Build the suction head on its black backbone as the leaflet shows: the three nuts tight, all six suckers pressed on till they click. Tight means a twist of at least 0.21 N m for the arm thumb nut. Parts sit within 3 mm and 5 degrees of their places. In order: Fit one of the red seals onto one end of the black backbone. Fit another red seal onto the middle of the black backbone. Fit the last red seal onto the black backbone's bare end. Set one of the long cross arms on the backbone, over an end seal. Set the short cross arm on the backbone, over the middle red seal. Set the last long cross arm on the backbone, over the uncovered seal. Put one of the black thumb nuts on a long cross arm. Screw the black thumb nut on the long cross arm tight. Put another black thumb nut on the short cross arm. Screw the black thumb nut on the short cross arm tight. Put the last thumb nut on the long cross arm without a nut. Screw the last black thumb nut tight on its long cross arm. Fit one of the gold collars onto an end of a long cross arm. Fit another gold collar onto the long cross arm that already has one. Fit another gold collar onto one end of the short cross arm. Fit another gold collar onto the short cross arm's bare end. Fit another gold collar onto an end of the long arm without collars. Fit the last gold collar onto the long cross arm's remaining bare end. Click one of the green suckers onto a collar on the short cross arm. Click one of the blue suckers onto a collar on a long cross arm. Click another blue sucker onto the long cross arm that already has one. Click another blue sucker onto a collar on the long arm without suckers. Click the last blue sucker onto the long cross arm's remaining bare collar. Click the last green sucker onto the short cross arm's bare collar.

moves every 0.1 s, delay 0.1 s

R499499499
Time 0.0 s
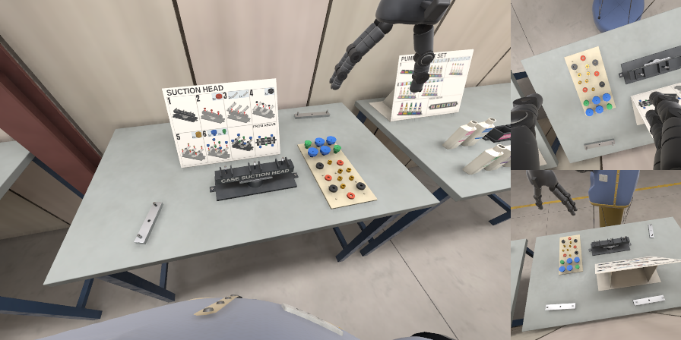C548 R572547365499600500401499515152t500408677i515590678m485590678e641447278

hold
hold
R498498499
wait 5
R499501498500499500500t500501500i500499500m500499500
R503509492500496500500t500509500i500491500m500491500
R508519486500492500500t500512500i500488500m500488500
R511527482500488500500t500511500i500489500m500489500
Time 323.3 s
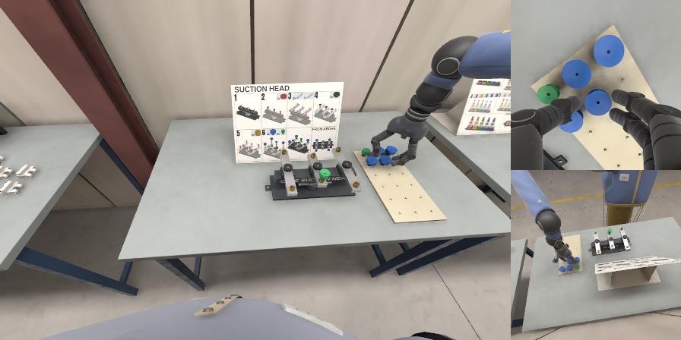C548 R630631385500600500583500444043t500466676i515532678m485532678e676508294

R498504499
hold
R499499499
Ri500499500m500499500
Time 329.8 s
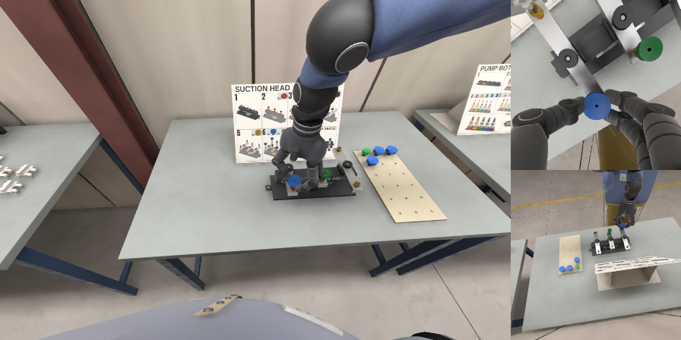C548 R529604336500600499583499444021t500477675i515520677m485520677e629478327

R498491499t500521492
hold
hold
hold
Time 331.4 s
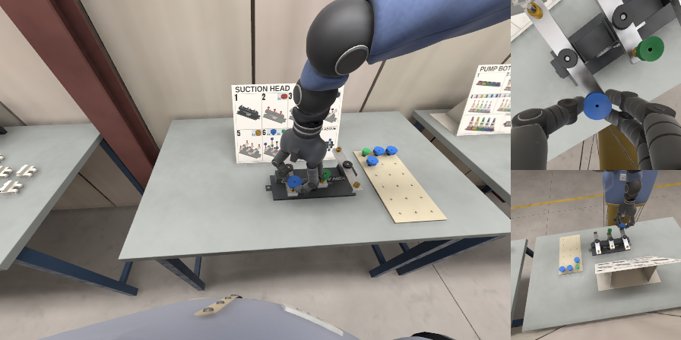C548 R529606336500600500583499444024t500475676i515521677m485521677e629480328

R499504499
R499505499
R499506499
R499507498t500524490i500482494
R499508498
R499507498
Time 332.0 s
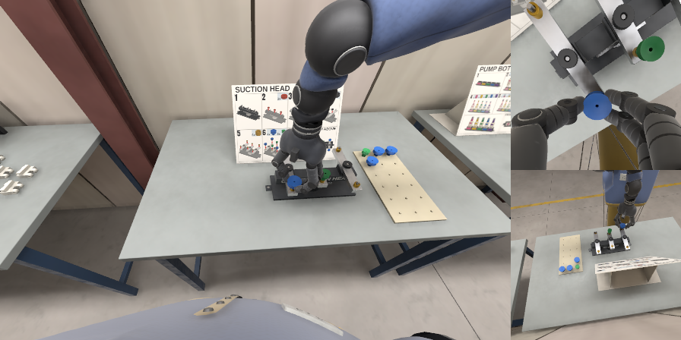C548 R529606336501600500583499444024t500475676i515521677m485521677e629480329

R499505498
R499502498
R499499498
R499497498
hold
R499497498
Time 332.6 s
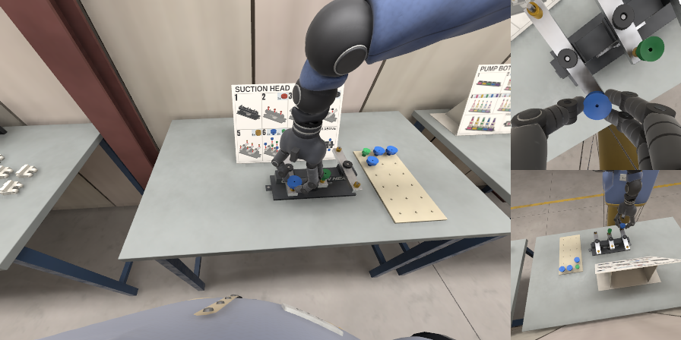C548 R529606336501600499583499444024t500475676i515522677m485521677e629480328

hold
hold
R499499499
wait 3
R499499499500500500500
hold
hold
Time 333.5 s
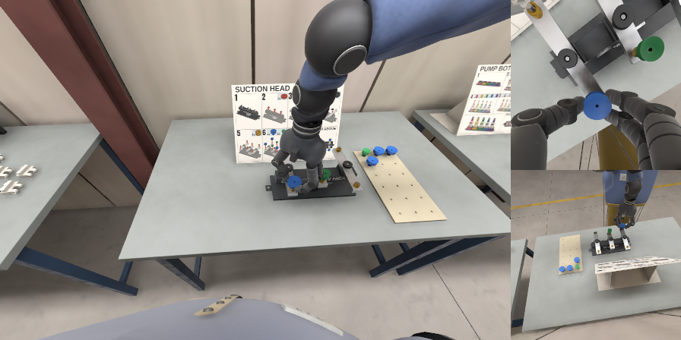C548 R529606336501600499583499444024t500475676i515522677m485521677e629480329

hold
Rt500517494i500487496m500487496
Rt500505498i500496499m500496499
Rt500499500i500501500m500501500
Rt500498500i500502500m500502500
Rt500498500i500504500m500504500
Rt500497500i500505500m500505500
Rt500494499i500509500m500509500
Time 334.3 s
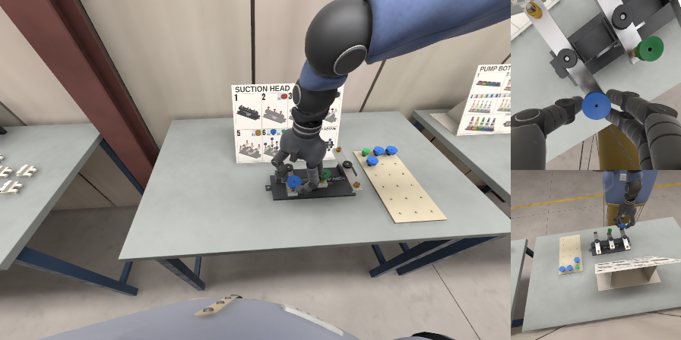C548 R529606336501600499583499444031t500471677i515525678m485524677e629480329

Ri500507500m500508500
Rt500497500m500505500
hold
R499497499
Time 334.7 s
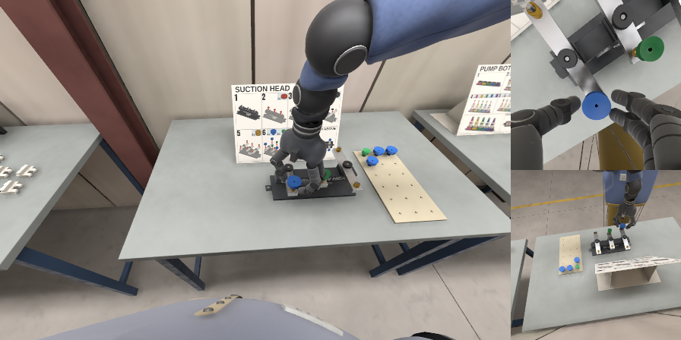C548 R529606336501600499583499444044t500466676i515532678m485532678e629480329

R499490499
R500482499501500500500
R504474502
R513471506
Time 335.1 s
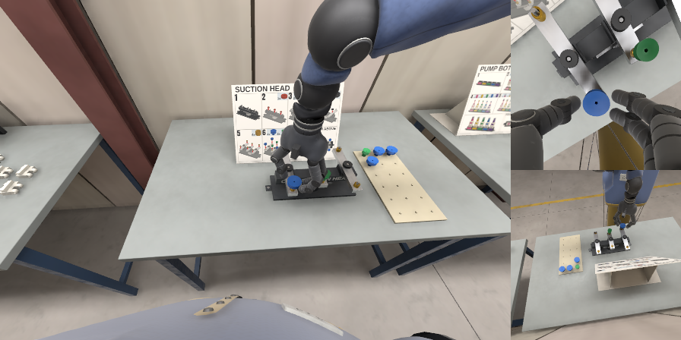C548 R530601336500600500583500444044t500466676i515532678m485532678e631477324

R528478515e531497472
R542489523e539506471
R550499527e541514473
R551506527e535512475
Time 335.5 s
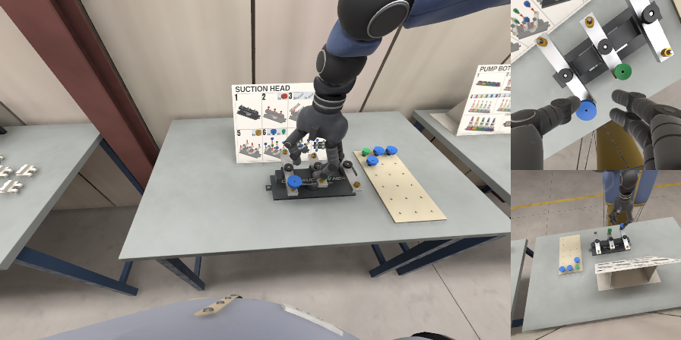C548 R544594344500600500583500444044t500466676i515532678m485532678e646478313

R550511527500500499500e526503474
R549512527e523504477
R549513527e525513481
R550514526e525519485
